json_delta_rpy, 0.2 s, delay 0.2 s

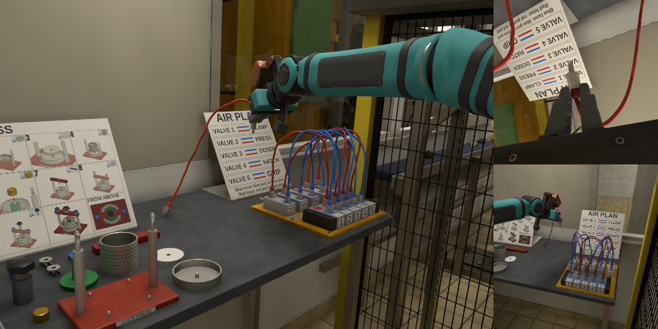R 719 -310 284, 79 -35 -51, 41 91 0, 12. Base. Camera 70 540 402, 60 -76 -22, -78 -63 4

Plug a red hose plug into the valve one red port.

{"arm": {"position": {"x": -28.4, "y": -1.3, "z": -18.7}, "rotation": {"roll": 0.1, "pitch": -0.1, "yaw": -8.3}, "grip": 0.00}}
